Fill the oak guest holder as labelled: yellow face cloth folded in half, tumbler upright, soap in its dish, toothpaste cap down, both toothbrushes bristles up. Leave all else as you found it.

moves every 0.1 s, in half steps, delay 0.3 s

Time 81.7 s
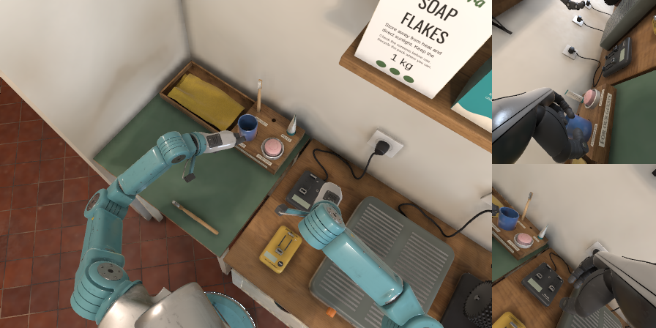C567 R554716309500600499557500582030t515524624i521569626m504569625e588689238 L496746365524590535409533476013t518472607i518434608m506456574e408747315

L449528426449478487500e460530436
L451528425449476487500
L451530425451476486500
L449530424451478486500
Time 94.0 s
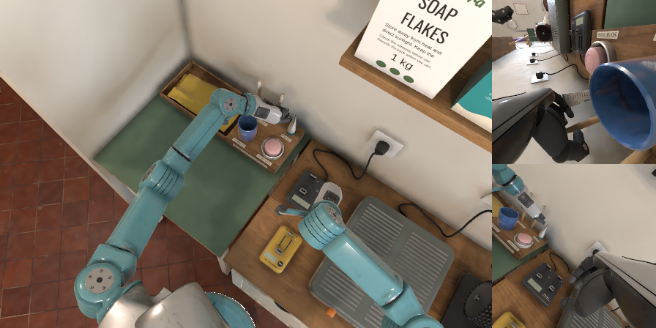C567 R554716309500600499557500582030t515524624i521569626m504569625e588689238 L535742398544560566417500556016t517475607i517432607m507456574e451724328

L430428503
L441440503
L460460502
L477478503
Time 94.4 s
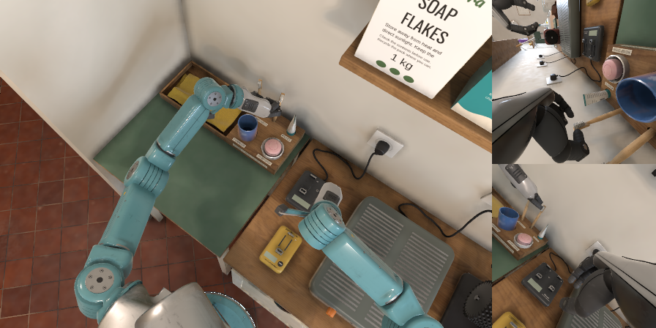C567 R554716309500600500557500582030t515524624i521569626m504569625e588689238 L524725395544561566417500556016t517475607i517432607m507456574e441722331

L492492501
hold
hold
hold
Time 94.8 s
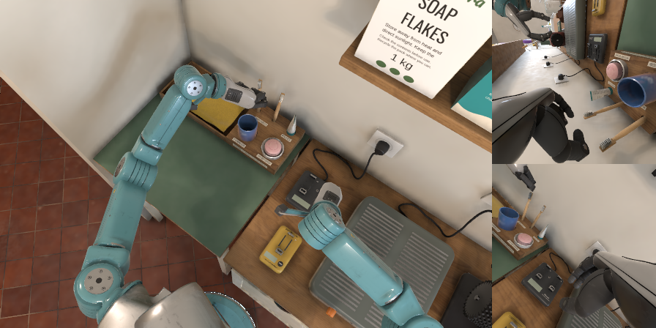C567 R554716309500600500557500582030t515524624i521569626m504569625e588689238 L515715395545561566417501556016t517475607i517432607m507456574e435719333

hold
hold
hold
hold
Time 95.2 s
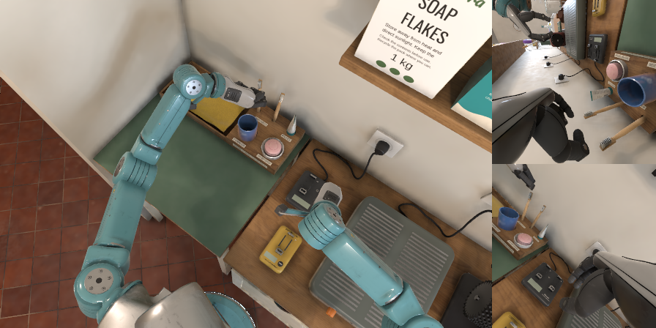C567 R554716309500600500557500582030t515524624i521569626m504569625e588689238 L514715395545561566417501556016t517475607i517432607m507456574e435719333

hold
hold
hold
hold
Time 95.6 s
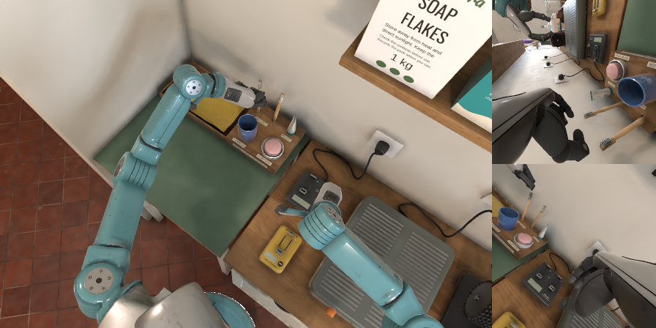C567 R554716309500600500557500582030t515524624i521569626m504569625e588689238 L514715395545561566417501556016t517475607i517432607m507456574e435719333

done
